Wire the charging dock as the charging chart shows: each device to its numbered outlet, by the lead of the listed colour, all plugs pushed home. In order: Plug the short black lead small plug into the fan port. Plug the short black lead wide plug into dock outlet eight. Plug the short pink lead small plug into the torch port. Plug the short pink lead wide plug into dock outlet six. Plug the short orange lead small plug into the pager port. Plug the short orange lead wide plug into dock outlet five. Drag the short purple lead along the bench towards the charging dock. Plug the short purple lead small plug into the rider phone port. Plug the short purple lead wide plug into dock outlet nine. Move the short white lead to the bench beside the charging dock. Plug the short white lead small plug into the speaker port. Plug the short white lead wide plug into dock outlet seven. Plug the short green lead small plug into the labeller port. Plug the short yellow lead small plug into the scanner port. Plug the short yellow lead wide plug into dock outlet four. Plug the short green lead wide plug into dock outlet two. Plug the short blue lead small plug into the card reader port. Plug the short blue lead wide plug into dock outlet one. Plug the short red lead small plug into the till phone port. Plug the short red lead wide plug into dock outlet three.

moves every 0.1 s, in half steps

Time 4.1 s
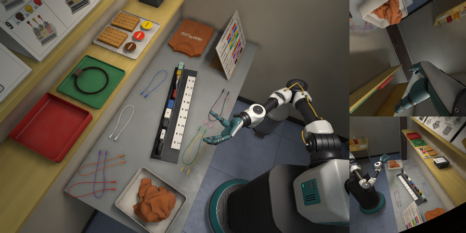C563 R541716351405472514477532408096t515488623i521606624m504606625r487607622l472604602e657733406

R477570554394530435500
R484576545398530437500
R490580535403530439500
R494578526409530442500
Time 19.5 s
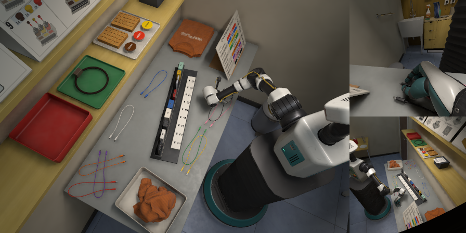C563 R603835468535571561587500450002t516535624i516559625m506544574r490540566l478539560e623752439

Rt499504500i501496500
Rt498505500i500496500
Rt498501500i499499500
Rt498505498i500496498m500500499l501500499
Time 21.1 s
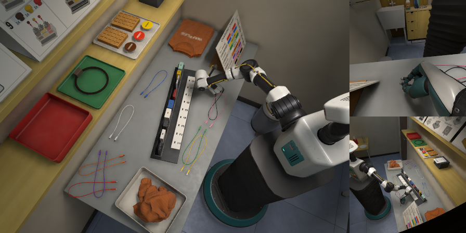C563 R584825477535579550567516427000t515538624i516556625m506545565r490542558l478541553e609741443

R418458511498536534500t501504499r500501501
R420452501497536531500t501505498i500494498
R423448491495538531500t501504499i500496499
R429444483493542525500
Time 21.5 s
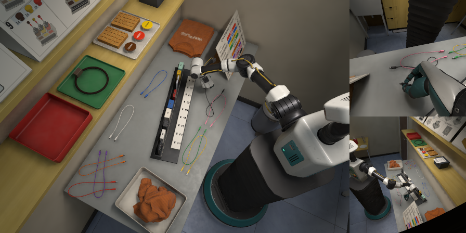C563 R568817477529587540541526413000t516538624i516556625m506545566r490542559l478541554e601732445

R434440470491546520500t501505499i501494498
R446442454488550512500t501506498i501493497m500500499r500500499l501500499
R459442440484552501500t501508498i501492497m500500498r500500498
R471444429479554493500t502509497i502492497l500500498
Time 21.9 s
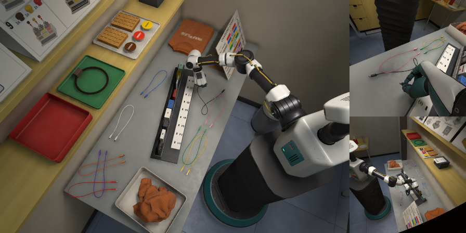C563 R557807468535592520507519402000t516538624i516556625m506545565r490542558l479541553e597725445

R477448426479552488500t502510497i502491497m500500498r500501498
R479450426479552484500t502510496i502490496
R479448426479550479500l500501499
R479448425478548477500m500500499
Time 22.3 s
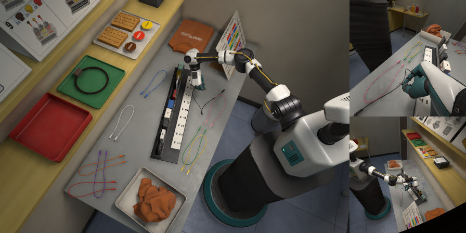C563 R552797453548587492474506404000t516538624i517555625m506545564r490543557l478542551e595722444

R480448427477548474500
R480450427476548471500
R480452427473546468500
R479452426472544465500
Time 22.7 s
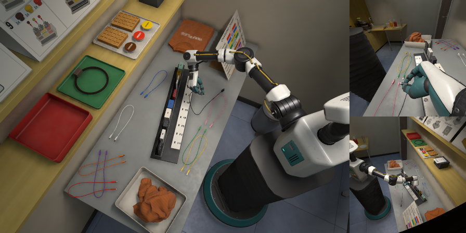C563 R547787438557573462445499416000t516538624i517555625m506545563r490543556l478542551e594720444

R480454427468542464500
R481456430468538464500
R483460435468532464500
R488468453476524471500t501508498i500492498r499500499
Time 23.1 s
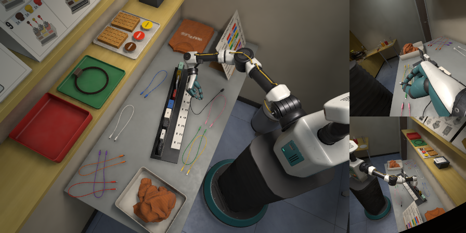C563 R543779424560547435426500432000t516538624i517555625m506545563r490543556l478542551e595721444

R495482473487514485500t501505499i500496499
Rt501504499m500500501r500499501l501499501
Ri501496499m500500502r500499502l501499502
R505496498500500500500m500500503r500499503
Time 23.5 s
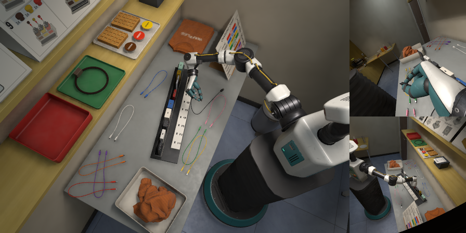C563 R542778422559542431424500435000t517538624i516556626m506545564r490542557l478541552e595721445

Rl500499502
hold
R502494495
R501496492
R501496489 B499499499
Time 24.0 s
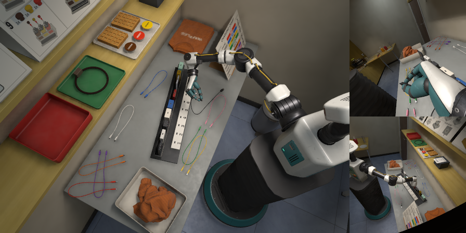C563 R542778422559542431424500435000t517538624i516556626m506545566r490542559l478540554e595721445

R498496486500498500500 B498497498
R496494485 B497496497
R493496481500498500500 B496496496
R493496477 B496495494
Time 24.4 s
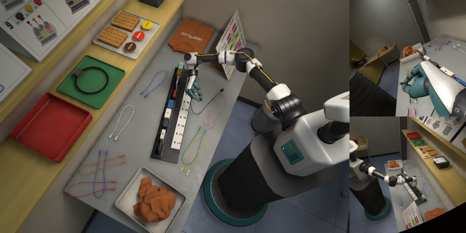C563 R542778422559542431424500435000t517538624i516556626m506545566r490542559l478540554e596723446

R490494469500498500500 B495493494
R489494467 B494492493
R485496465500496500500 B493492492
R485496463 B493491491
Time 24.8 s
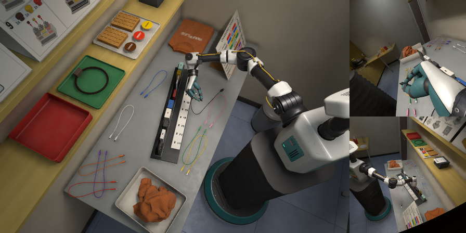C563 R543778422559542431424501435000t517538624i516556626m506545566r490542559l478540554e600725450

R481496457499496502500 B492490491
R479496457 B492490491
R478496454500496500500 B491489490
R479496451502496501500 B491488489
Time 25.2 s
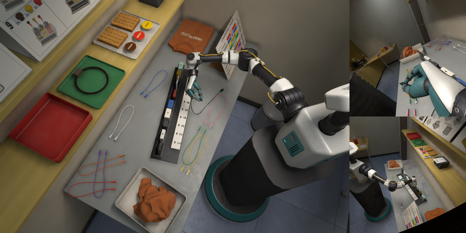C563 R542777422559542431424500435000t517538624i516556626m506545566r490542559l478540554e604731454

R477498448502496501500 B490488488
R474498450500496500500 B490488488
R473496445500496500500 B489487487
R474496442500494500500 B489486487
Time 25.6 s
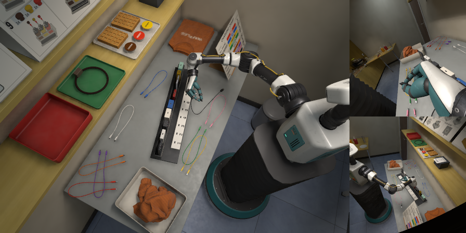C563 R542778422559542431424500435000t517538624i516556626m506545566r490542559l478540554e608739458

R473496444 B489486487
R471496444500496500500 B489486487
R469496441500496500500t500503499m500499501 B489486486
R471498440500494500500 B489486486
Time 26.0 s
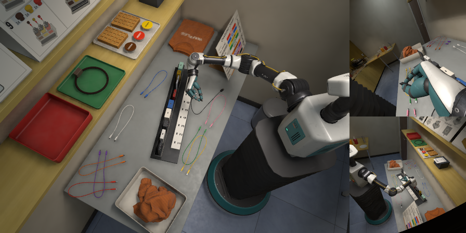C563 R542778422559542431424500435000t517538624i516556626m506544566r490542559l478540554e610748460

R472498441500494500500 B489486487
R473496444501494502500t500505499i500495498 B489486487
R473496442501496502500 B488486487
R474496445500496500500 B489486487
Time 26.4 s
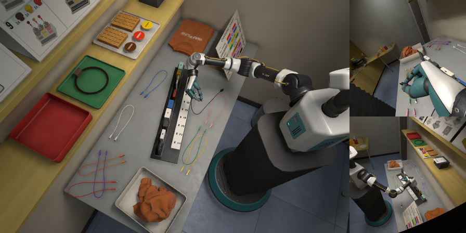C563 R542778422559542431424500435000t517537624i516556625m506544567r490542559l478540554e611755461

R475496448500496500500 B489487488
R474496448500494500500 B490487488
R476498449 B490488488
R477498451500496500500 B491489489
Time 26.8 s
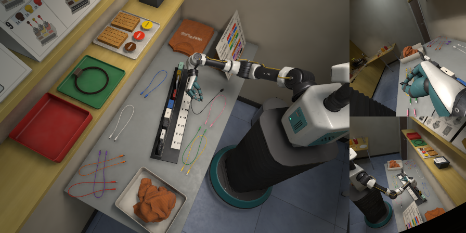C563 R542778422559542431424500435000t517537624i516556625m506544567r490542559l478540554e611759460

R477496456502496500500 B491489489
R479494456 B492489490
R482496461500496500500 B492490491
R483498464 B493491492
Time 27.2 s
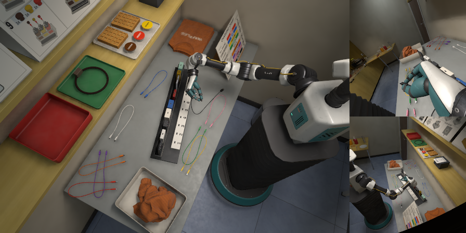C563 R542777422559542431424501436000t517537624i516556625m506544567r490542559l478540554e611762459

R485498464500496502500 B493492492
R488496469 B494493493
R489496473 B495494494
R492496478500498500500 B496495495
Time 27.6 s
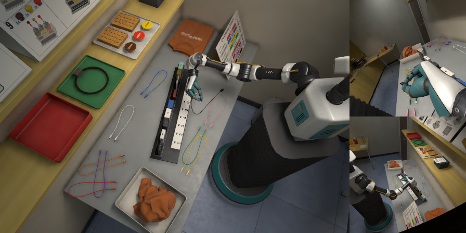C563 R542777422558542431423500436000t517537624i516556625m506544567r490542559l478540554e611763458

R491498480 B497496496
R495496485 B497496497
R496496489 B498497498
hold
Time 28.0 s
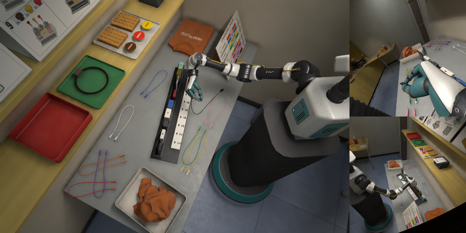C563 R542778422558542430423500436000t517537624i516556625m506544567r490542559l478540554e611763457

hold
R503496494
hold
hold
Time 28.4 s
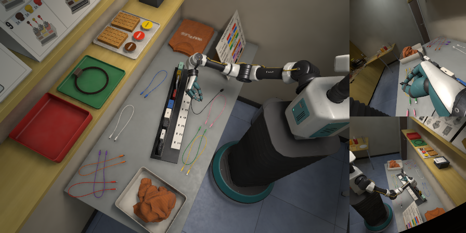C563 R542778422558542430423500436000t517537624i516556625m506544567r490542559l478540554e611763457

R502496500500498500500
hold
hold
hold
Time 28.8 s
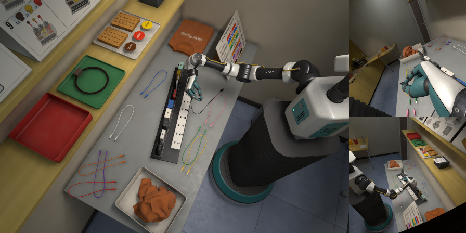C563 R542777422559542431424500435000t517537624i516556625m506544567r490542559l478540554e610763457

E506500
E525498
E556495
R502496498 E591492
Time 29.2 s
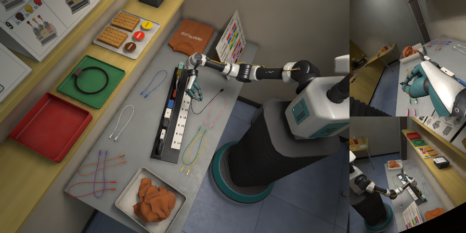C563 R542777422559542431424500435000t517537624i516556625m506544567r490542559l478540554e610763457

E621490
E642488
E651487
E647487
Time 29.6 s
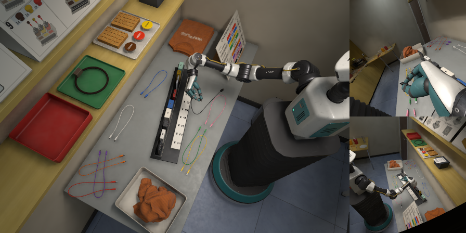C563 R542777422559542431424500435000t517537624i516556625m506544567r490542559l478540554e610763457

E629489
E601491
E565495
hold
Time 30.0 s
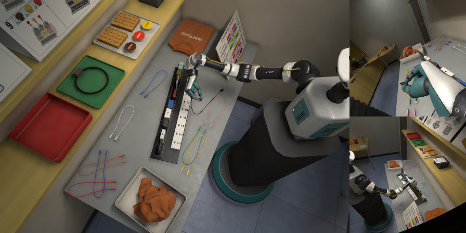C563 R542777422559542431424500435000t517537624i516556625m506544567r490542559l478540554e610763457

hold
hold
hold
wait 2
R507462502496500499500
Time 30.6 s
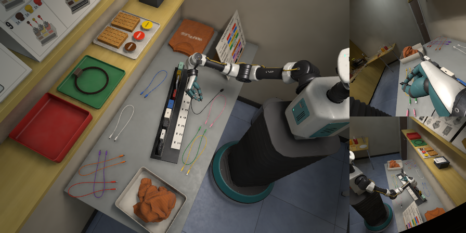C563 R542777422559542431424500435000t517537624i516556625m506544567r490542559l478540554e610763457

R512424507493500498500
R516394514491500498500
R517384516491500498500t499506498i501494498
R517380516491502496500t499507498i501493498m500501499r500500499
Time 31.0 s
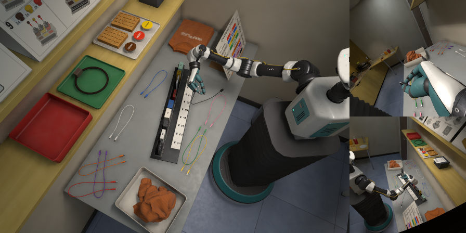C563 R544760425560537429424498435000t517537624i516556625m506544567r490542559l478540554e612758464

R516378514490504494500t499508497i501492497m500501498r500501498l501501499
R518380514492506494500t500509497i502490496m500500497l501501498
R518386512493506496500t500508498i501492497m500500497r500501498
R515402510493506496500t501509497i502491497l500501499
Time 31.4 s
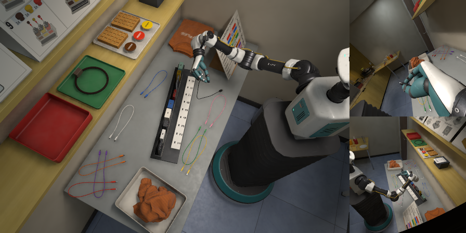C563 R547737428558532425422497438000t516538624i516555625m507544564r490543557l479541552e613750472

R513420509495506495500t501508498i501492498m500501499
R510438508495506495500t501507498i501493498
R510446506495506495500t500504499i500495499m500500501r500500501l500499501
R509452504m500499502r500499501
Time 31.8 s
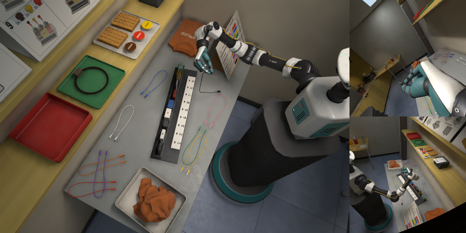C563 R549723430556527421419497441000t516537625i516555626m507545563r490543557l478542552e615745477

R509454504497504497500i501495498m500499503r500499502l501499502
R507456502497506497500
R507456504497506497500
R509456504497506497500
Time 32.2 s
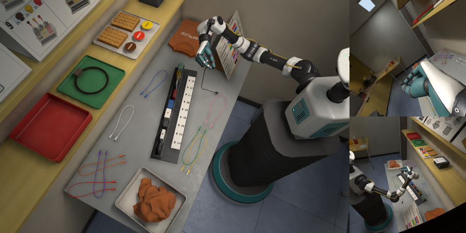C563 R550715431553524419417498444000t516537625i516555625m507544566r490542559l479541553e616741480

R509456504495506497500
R507458502495506497500
R507458504495504497500
R507456504497506495500
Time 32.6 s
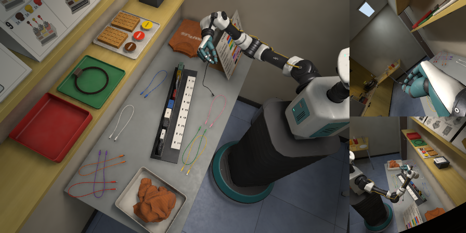C563 R551707432551521416415498448000t516537625i516555625m507544566r490542559l479541554e617738482

R509456504497506495500
R509456504495506495500
R509456504493506498500
R509450504493508496500
